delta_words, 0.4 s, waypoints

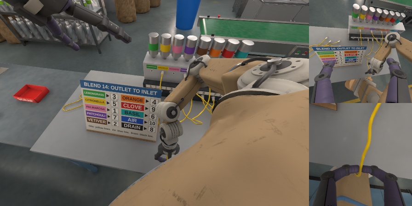R 61 657 151, 0 97 -24, 100 0 1, 0, tips 0 -9 129, 0 7 130. L -132 145 288, 33 82 48, 94 -25 -22, 126, tips 0 75 146, 0 -74 147. Base. Head -45 52. Camera 699, 0 79 61, 100 0 0

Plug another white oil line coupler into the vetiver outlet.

R right 40 up 35 away 19 cw 12 close 1t500503499i500493497 L right 0 B500500500
